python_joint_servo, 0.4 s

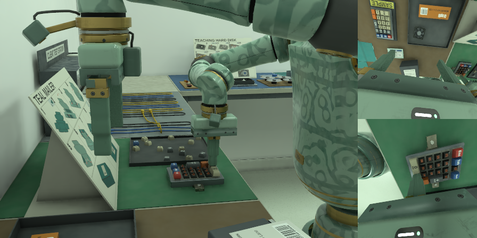R joints 81 18 -88 114 109 -115 36, 378 -20 45, 1 0 -100, 99 12 1, 0. L joints 119 49 -97 70 142 -124 65, 574 385 257, 0 0 -100, 0 -100 0, 110. Torso joints 268. Base. Camera 495 866 408, -3 -96 -27, -100 3 0
right.servo_j([1.412, 0.314, -1.534, 1.990, 1.899, -2.002, 0.627])
right.gripper.move(0.000)
left.servo_j([2.069, 0.862, -1.698, 1.230, 2.485, -2.170, 1.127])
left.gripper.move(0.110)
torso.move(0.268)
base.move(0.000, 0.000, 0.000)

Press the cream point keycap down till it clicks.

right.servo_j([1.378, 0.313, -1.537, 1.970, 1.859, -1.993, 0.582])
left.servo_j([2.066, 0.856, -1.697, 1.218, 2.485, -2.171, 1.121])
